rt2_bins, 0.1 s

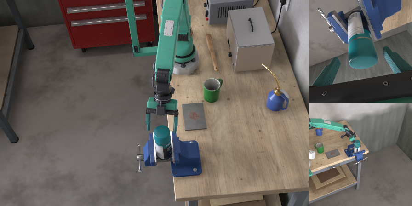R 554 -133 234, 48 -11 -87, 23 97 0, 94. Camera 1437 -114 1564, -61 -2 -80, 6 100 -7

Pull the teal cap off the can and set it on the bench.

0 131 127 125 128 128 128 37
